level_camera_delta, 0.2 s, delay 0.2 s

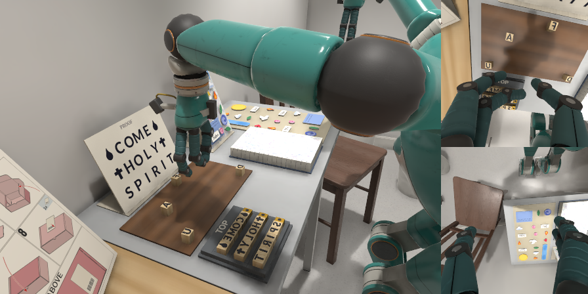R 383 180 995, 0 100 0, -47 0 -88, 126, tips 0 -75 146, 12 74 147, -12 74 147. L -58 314 518, -1 100 -1, 34 1 94, 25, tips 0 37 146, 12 -21 146, -12 11 130. Base. Camera 1223, -2 47 88, 100 4 0

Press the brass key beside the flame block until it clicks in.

R500500500 L489499503502516500499t500501500i500499500m500500500 B500500500
